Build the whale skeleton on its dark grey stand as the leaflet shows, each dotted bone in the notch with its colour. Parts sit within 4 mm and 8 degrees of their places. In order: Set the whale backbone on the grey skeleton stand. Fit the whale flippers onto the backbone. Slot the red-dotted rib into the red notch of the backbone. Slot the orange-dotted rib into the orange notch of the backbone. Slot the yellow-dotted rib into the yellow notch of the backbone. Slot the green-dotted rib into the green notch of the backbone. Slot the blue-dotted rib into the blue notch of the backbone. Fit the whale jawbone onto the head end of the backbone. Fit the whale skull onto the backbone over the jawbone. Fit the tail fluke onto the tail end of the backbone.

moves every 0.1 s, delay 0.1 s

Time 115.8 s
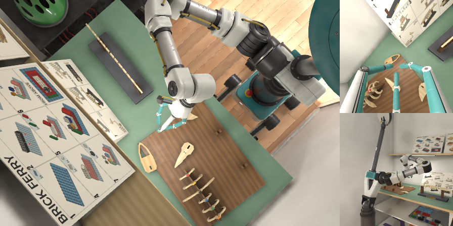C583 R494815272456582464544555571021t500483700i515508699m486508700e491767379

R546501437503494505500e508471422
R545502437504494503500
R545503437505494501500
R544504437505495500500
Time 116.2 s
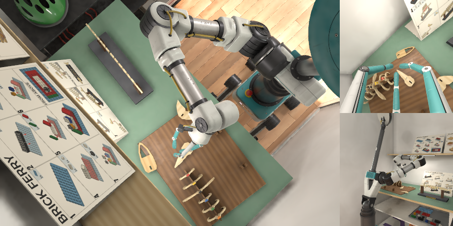C583 R509815250454581463535555576021t500483700i515508699m486508700e494755350

R543506439505496500500e525493426
R540508443504496500500e526496435
R536510450503497500500
R529514460502497500500
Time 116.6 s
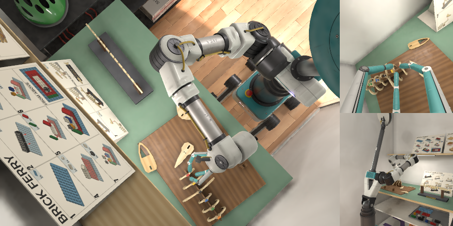C583 R523817229455583467532549581021t500483700i515508699m486508700e502751323

R523517468
R516518479500498501500
R511518487
R505512494
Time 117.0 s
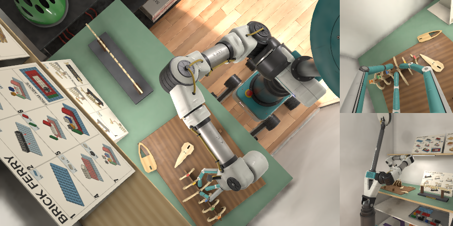C583 R532823216456584468529547583021t500483700i515508699m486508700e509753309

R503506498
hold
hold
hold
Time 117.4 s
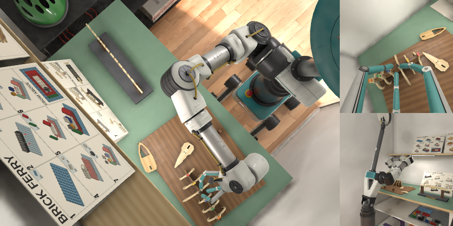C583 R533827215456583467529548583021t500483700i515508699m486508700e509754307

R497506496501500500500
R494512493
R494517493
R497516496
